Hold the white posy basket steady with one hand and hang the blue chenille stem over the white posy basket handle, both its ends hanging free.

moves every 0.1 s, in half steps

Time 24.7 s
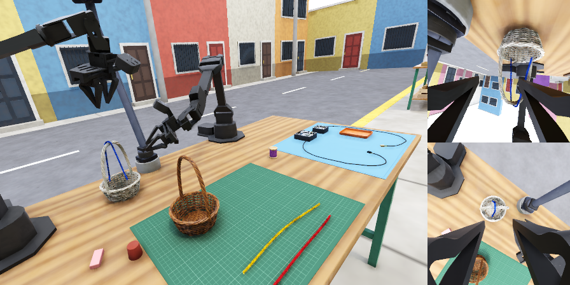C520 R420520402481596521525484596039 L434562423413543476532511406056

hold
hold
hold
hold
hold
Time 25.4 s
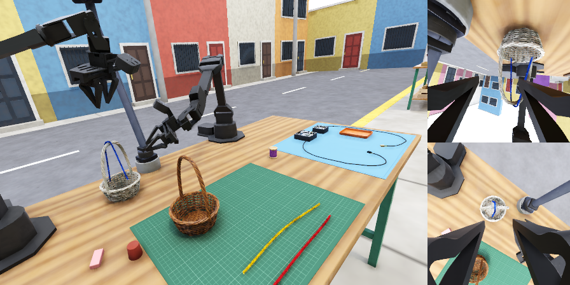C520 R420520402481596521525484596039 L434562423413543476532511406056

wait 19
R500490500
done
